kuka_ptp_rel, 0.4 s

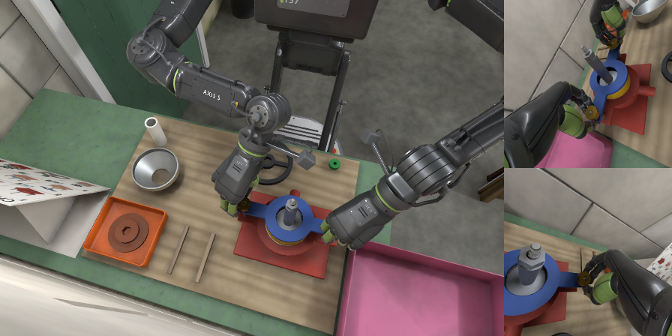R joints 74 16 -79 91 37 -100 93, 546 -45 141, 0 0 -100, 90 -43 -1, 10, tips 10 35 122, 23 67 123, 5 53 122, -10 43 55, -22 42 50. L joints 91 47 -101 92 91 -43 -2, 556 164 144, 1 1 -100, -69 72 0, 17, tips 15 -28 124, 23 -63 126, 6 -57 124, -11 -43 56, -22 -42 51. Torso joints 454. Base. Camera 778 66 787, -43 -15 -89, -27 96 -3

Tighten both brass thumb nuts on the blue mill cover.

R: PTP_REL {A1 -0.44, A2 -2.49, A3 0.76, A4 -2.71, A5 -0.61, A6 -4.13, A7 4.93}
R: GRIP(0.6)
R: SET_thumb({thumb_x -4.4, thumb_y 2.8, thumb_z -2.0})
R: SET_index({index_x 1.1, index_y 2.1, index_z 1.4})
R: SET_middle({middle_x 0.2, middle_y -2.8, middle_z -1.6})
L: PTP_REL {A1 -0.03, A2 0.01, A3 0.02, A4 -0.06, A5 0.06, A6 0.01, A7 -0.09}
L: GRIP(2.5)
